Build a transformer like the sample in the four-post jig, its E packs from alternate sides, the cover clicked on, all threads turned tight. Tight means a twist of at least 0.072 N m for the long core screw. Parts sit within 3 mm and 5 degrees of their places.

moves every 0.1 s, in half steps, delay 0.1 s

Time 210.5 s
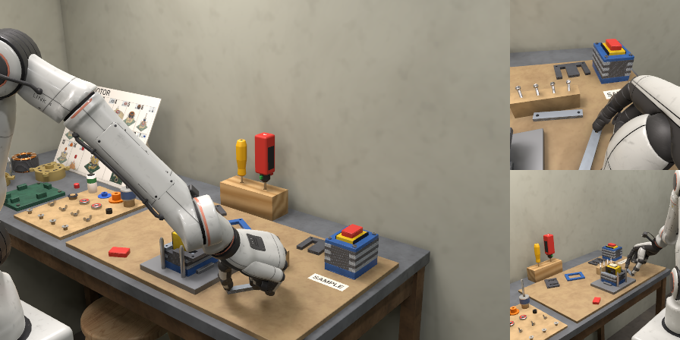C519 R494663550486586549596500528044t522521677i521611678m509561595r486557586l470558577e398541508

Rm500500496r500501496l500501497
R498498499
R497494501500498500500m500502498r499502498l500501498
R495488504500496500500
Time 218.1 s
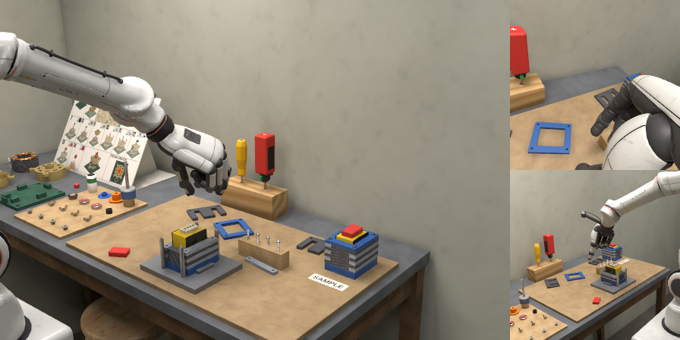C519 R467631603501593536600501494028t521532677i522601678m509562605r486557594l470555585e367536508

R490514570508548498500
R486524584507556497500
R485534588508558495500
R487546582508554495500
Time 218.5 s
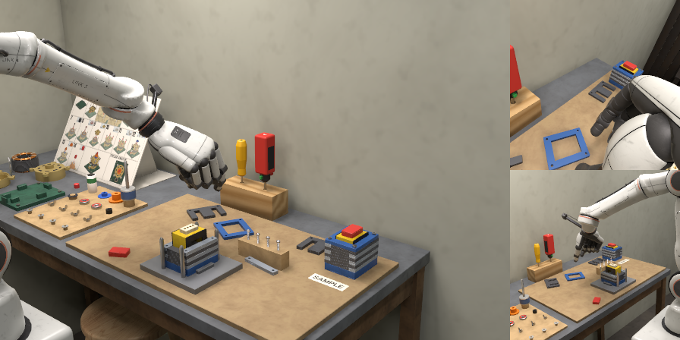C519 R465634621518591537589501454028t521532677i522601678m509562605r486557594l470555585e378538528

R489554576507552497500
R489556576507550497500
R490554574507546497500
R490552567505544496500
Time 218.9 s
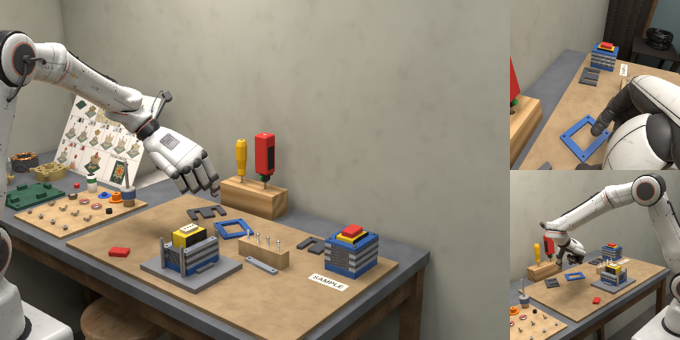C519 R463645637534589531565501424028t521532677i522601678m509562606r486557594l470555585e385550555

R492550564505542496500
R492546557505536496500
R495534540505526496500
R497520522504514498500
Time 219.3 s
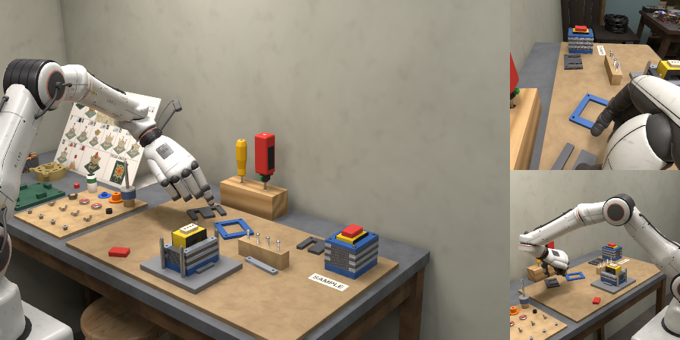C519 R462656650545587521539502408028t521532677i522601678m509562606r486557594l470555585e388567575

R500506507
R501500498500500500500
hold
hold
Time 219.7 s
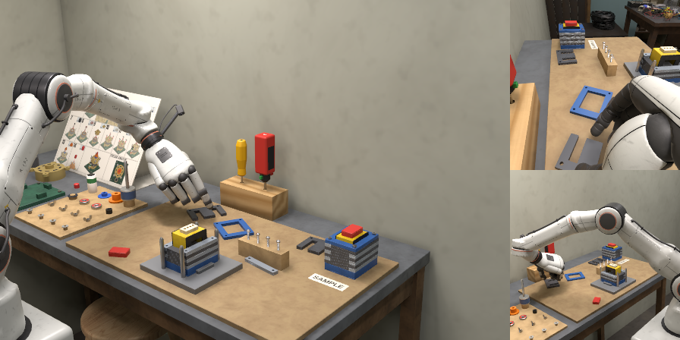C519 R462657652547586519535502406028t521532677i522601678m509562606r486557594l470555585e389570577

R501516498
R501532498
R499532497
R499516497
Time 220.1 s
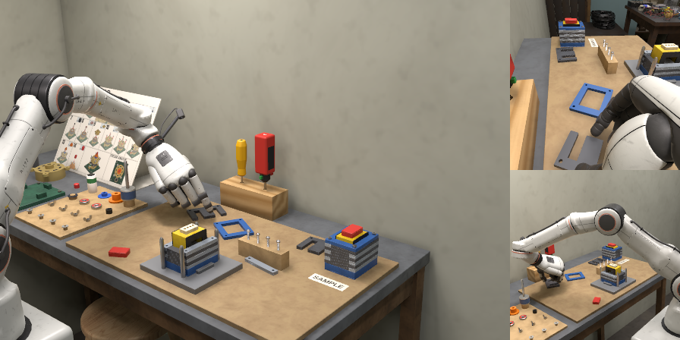C519 R462662653547586519535502406028t521532677i522601678m509562606r486557594l470555585e389572578

R499504497
hold
Rt500504500i500498500
Rt500506500i500495500
Rt500507500
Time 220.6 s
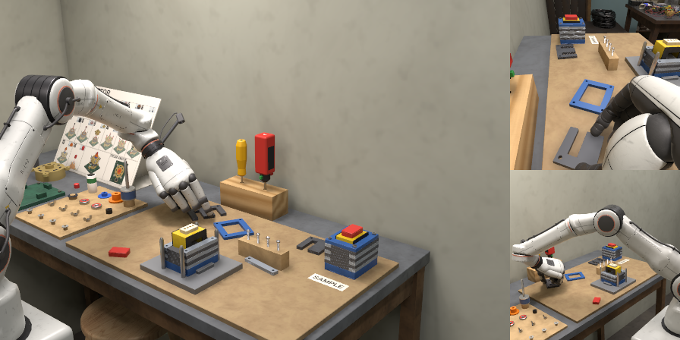C519 R462663653547586519535502406027t522533677i522600678m509562605r486557594l470555585e389572578

Ri500495500
Rt499505500i500494500
Rt499501500i500494500
R499504497i500497499
Rt499510498i500492498m500500499r500500499l500500499
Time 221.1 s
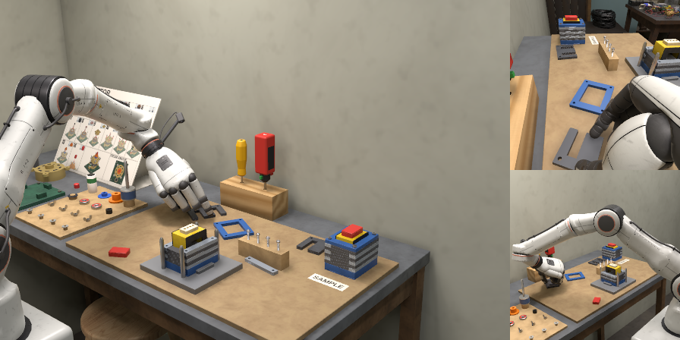C519 R462663653547586519535502406022t522536678i522596679m509562605r486557594l470555585e389572578

Rt500518496i501485496m500500495r500500496l501500496
Rt500524493i502479494l501501496
Rm500500495r500500496l501501496
Rm500500495r499500496l501501496
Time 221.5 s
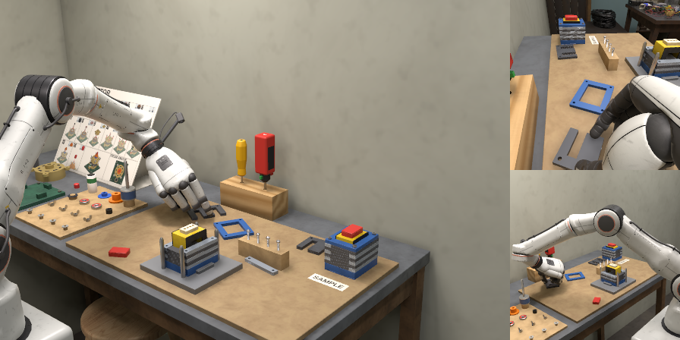C519 R462663653547586519535502406021t522536677i521596678m509562601r486557590l470556581e389572578

Rt501524494r499500496
Rm500500496r500501496l500501497
Rm500500496r500501496l500501497
hold
